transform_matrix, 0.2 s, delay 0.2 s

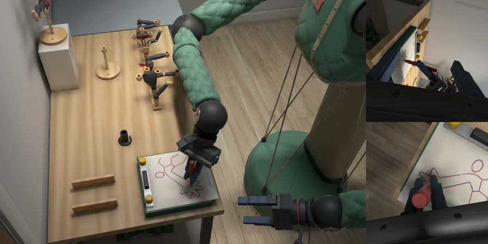R 689 382 103, 32 29 -90, 66 -75 0, 13. L 581 546 151, 89 -37 -26, 24 -10 97, 88. Base. Camera 855 989 1071, -15 -64 -75, -98 22 1
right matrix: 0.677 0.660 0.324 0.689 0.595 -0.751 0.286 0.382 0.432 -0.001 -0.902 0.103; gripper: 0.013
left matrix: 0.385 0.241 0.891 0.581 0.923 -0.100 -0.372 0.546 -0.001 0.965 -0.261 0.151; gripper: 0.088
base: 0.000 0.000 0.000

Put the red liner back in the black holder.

right matrix: 0.678 0.660 0.323 0.731 0.594 -0.751 0.287 0.344 0.432 -0.002 -0.902 0.101; gripper: 0.000
